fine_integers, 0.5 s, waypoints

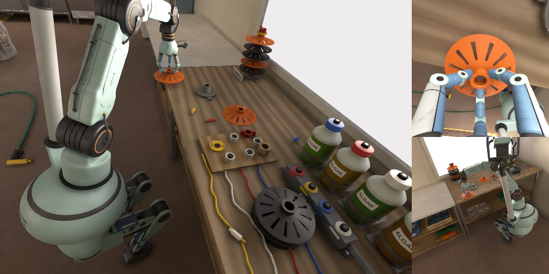R 455 290 865, 0 0 -100, -61 -79 0, 31, tips 0 -24 146, 21 11 146, -21 11 146. Base. Camera -47 -575 1324, 51 53 -67, 78 -62 10
45539,28953,86479,29739,-10120,57,3134,0,-2387,14562,2053,1147,14600,-2065,1147,14578,0,0,0

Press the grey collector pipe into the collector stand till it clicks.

45877,28770,85521,29777,-10130,55,1640,0,-1289,14115,543,300,13858,-658,358,13882,3,6,0
